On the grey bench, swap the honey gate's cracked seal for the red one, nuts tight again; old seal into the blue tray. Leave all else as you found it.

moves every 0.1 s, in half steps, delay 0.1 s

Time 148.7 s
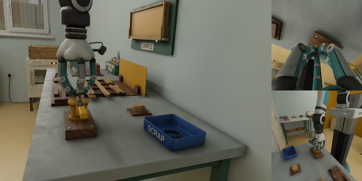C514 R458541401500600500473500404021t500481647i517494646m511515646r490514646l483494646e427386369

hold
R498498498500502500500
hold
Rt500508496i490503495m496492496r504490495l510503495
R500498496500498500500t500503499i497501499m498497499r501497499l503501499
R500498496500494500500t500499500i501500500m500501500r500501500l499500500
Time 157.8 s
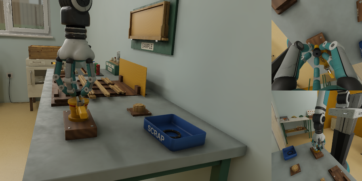C514 R458541401500600500574500433035t500474647i525492647m515521647r485521646l476492647e427386369

R498498498500396500500
R498498498500394500500
R500498498502394500500
R500498498502394500500
R500498496500394500500
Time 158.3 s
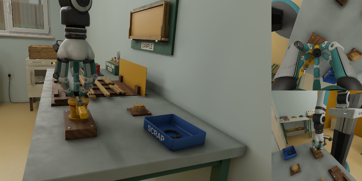C514 R458541401500600500599500516035t500474647i525492647m515521647r485521646l476492647e427386369

R500498496500394500500
R500498498500394500500
R500498498500396500500
R498498498500396500500
R498498496500394500500
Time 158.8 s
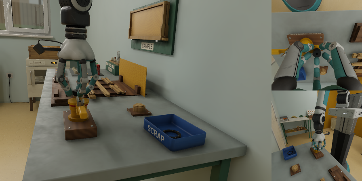C514 R458541401500600500539500592035t500474647i525492647m515521647r485521646l476492647e427386369

R500498496500394500500
R500498498500394500500
R500498498500394500500
R500498498500394500500
R500498496500396500500
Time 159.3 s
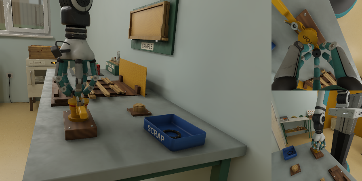C514 R458541401500600500443500582035t500474647i525492647m515521647r485521646l476492647e427386369

R498498496500396500500
R498498498500394500500
R500498498500394500500
R500498498500394500500
R500498496502394500500
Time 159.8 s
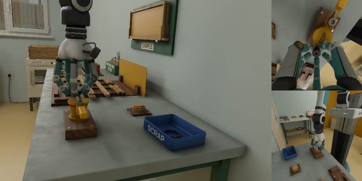C514 R458541401500600499401500486035t500474647i525492647m515521647r485521646l476492647e427386369

R500498496502422500500
R500498498500466500500
hold
hold
Ri499501500
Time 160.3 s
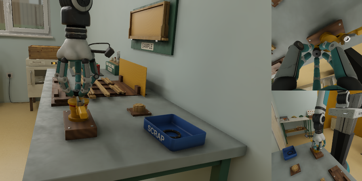C514 R458541401500600500412500452035t500474647i525492647m515521647r485521646l476492647e427386369

R500498496500502500500t500504500i496502500m498497500r502497500l504502500
R498498496500506500500t500507500i492503500m496494500r504494500l507503500
R498498496500512500500t500510500i494502500m494492500r506492500l510504500
R500498498500522500500t500505500i494502499m497496500r503496500l505502500
R500498498500540500500t500499500i495501500m497496500r503496500l501500500
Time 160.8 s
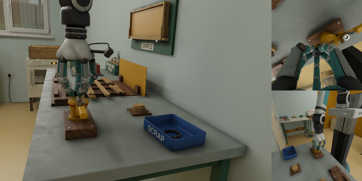C514 R458540401500600500408500461023t500480648i519494647m512516648r489516647l481495648e427386369

R500500496500560500500t500504497i493502497m496495496r502496497l506501496
R500500496502580500500t500508495i489503494m493491493r505491494l511502493
R500500498500596500500t500512494i486505491m491489491r508489492l516504491
R500498498500604500500i487505492l515503492
R500496496500606498500m492489493r507489493
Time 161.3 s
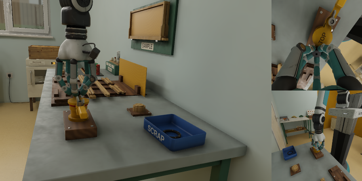C514 R458541401500600500412500547021t500481646i517495647m511515646r490515646l482495646e427386369

R500496496500606498500
R498496496500606500500
R500496496500606500500
R500496496500606500500
R498496496500606500500
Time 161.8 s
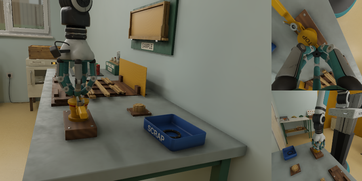C514 R458541401500600500492500600021t500481646i517495647m511515646r490515646l482495646e427386369

R500498496500606500500
R500498496500606500500
R498496496500606500500
R498496496500606500500
R498498496500604500500
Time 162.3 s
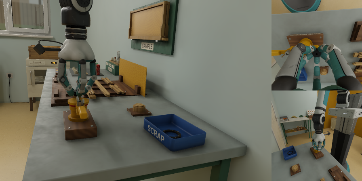C514 R458541401500600500574500567021t500481646i517495647m511515646r490515646l482495646e427386369

R498498496500604500500
R498496496500606500500
R498496496500606500500
R498498496500606500500
R498498496500606500500
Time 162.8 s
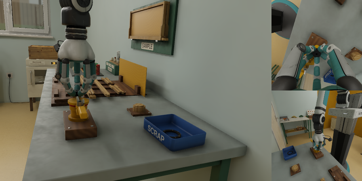C514 R458541401500600500594500465021t500481646i517495647m511515646r490515646l482495646e427386369

R498496496500606500500
R498498496500606500500
R498498496500606500500i487503493m492488493r506488493
R498496496500606500500
R498498496500606500500
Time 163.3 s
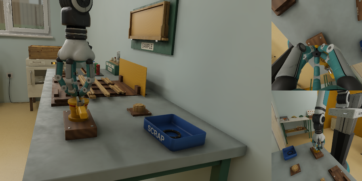C514 R458541401500600500530500405021t500481646i517495647m511515646r490515646l482494646e427386369

R498498496500606500500
R498496496500604500500
R498498498500578500500l513504493
R498498498500536500500
hold
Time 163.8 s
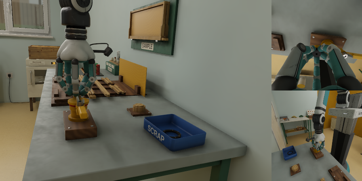C514 R458541401500600500456500410021t500481646i517494647m511515646r490514646l482494646e427386369

hold
R498496498500496500500t500507497i490503495m494492495r504492496l509503496
R500496496500494500500t500502499i497501499m498497499r501498499l503501499
R500498496500488500500t500499500i500499500m501500500r500501500l499500500
R498498498500478500500i501500500m501501500r500501500
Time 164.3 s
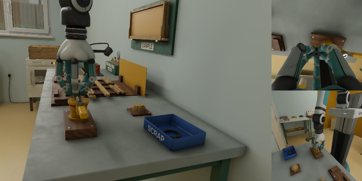C514 R458541401500600500460500408023t500480647i518494647m511515647r489515647l481494647e427386369

R498498498500460500500t500499499
R500498498500440500500i501499499m501501499r499501499l499500499
R500498498500418500500t500497499i502498499m502502499r498503499l497499499
R500498498500402500500t500495500i505496499m503504500r497505500l495498500
R500498498500396500500t500496500i505496499r497505500
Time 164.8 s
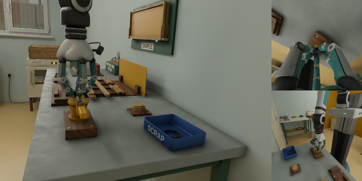C514 R458541401500600499523499403029t500477646i521493646m513518646r487518646l479493646e427386369

R500498496500396502500t500498501i504498500r498503501l497499501
R500498496500394502500i501500500
R500498498502394500500
R500498498502394500500
R498498496500394500500
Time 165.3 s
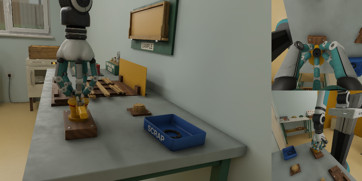C514 R458541401500600500597500477035t500475647i524492646m515520647r485521647l476492647e427386369

R498498496500396500500
R500498498500396500500
R500498498500394500500
R500498498500394500500
R500498498500394500500
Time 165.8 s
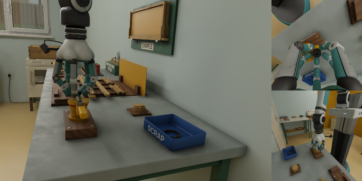C514 R458541401500600500578500562035t500475647i524492646m515520647r485521647l476492647e427386369

R500498498500394500500
R498498496500394500500
R498498496500396500500
R500498498500396500500
R500498498500394500500
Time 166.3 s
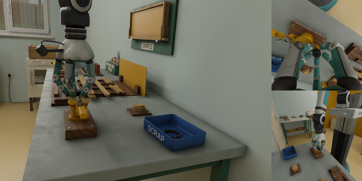C514 R458541401500600500480500598035t500475647i524492646m515520647r485521647l476492647e427386369

R500498498500394500500
R500498496500394500500
R500498496500394500500
R498498498500394500500
R498498498500396500500
